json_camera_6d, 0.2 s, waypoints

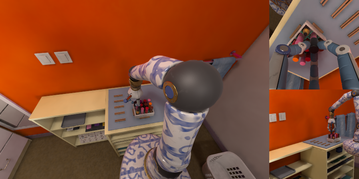R 5 88 676, 0 67 74, -39 -68 62, 17, tips 0 -17 146, 14 8 146, -14 8 146. Base. Camera 1551, 0 -68 -73
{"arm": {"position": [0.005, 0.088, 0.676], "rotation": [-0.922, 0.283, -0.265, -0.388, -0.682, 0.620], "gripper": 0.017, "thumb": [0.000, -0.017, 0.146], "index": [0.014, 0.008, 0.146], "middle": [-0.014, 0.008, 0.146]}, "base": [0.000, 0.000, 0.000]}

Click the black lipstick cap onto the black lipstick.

{"arm": {"position": [0.023, 0.104, 0.665], "rotation": [-0.911, 0.302, -0.281, -0.412, -0.661, 0.627], "gripper": 0.002, "thumb": [0.000, -0.006, 0.141], "index": [0.001, 0.001, 0.139], "middle": [-0.001, 0.001, 0.139]}, "base": [0.000, 0.000, 0.000]}
